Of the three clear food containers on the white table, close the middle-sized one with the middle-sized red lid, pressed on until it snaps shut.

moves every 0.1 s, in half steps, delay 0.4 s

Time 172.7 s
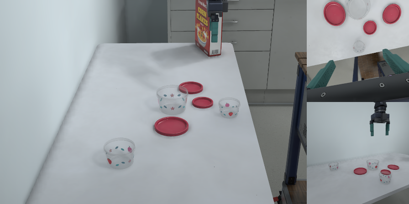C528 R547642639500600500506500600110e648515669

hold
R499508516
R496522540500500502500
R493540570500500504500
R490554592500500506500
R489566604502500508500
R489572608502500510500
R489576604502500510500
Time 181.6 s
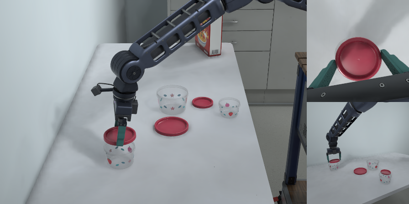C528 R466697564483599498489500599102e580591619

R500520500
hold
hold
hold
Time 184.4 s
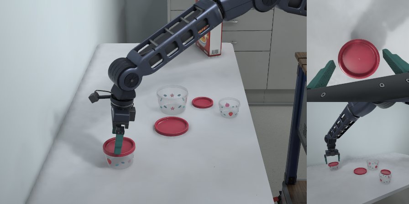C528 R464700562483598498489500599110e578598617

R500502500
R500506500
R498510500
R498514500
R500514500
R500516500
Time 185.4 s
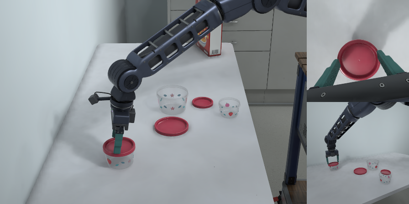C528 R464702562483598498489500599086e578599616

R502538500
R502542500
R502546500
R500502500500500500500
hold
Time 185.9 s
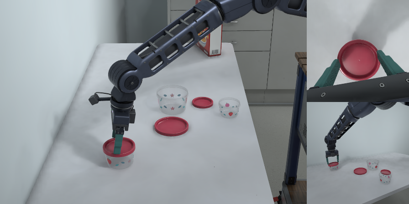C528 R464702562482598498489500599086e578599616

hold
hold
hold
hold
R506472502500500500524
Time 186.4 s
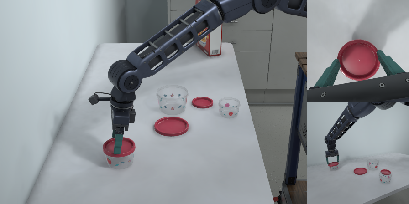C528 R464702562482598498489500599086e578599616

R512438503
R526400503
R538386504
R548400504
R546422506
R532456503
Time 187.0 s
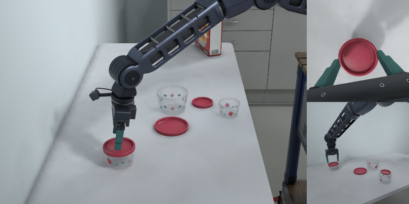C528 R465696562482598498489500599086e579596617

R516478503
R504494500
hold
hold
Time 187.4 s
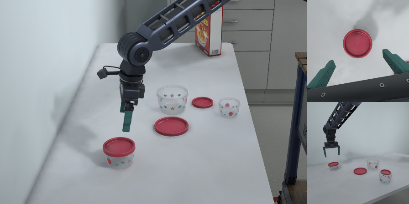C528 R472680563482598498488500599110e586580619

hold
hold
hold
hold
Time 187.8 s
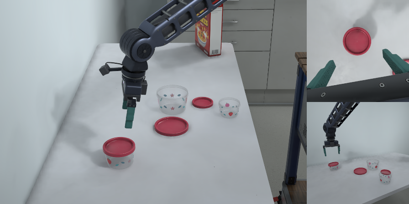C528 R473678563482598498489500599110e588577619

hold
hold
hold
hold
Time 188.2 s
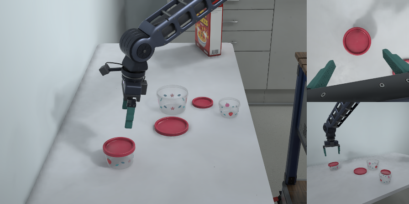C528 R473678563482598498489500599110e588577619

hold
hold
hold
hold
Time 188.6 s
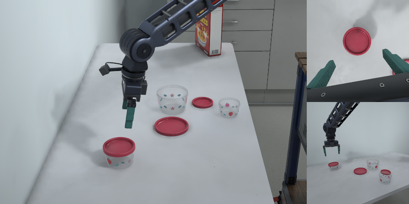C528 R473678563482598498489500599110e588577619

done
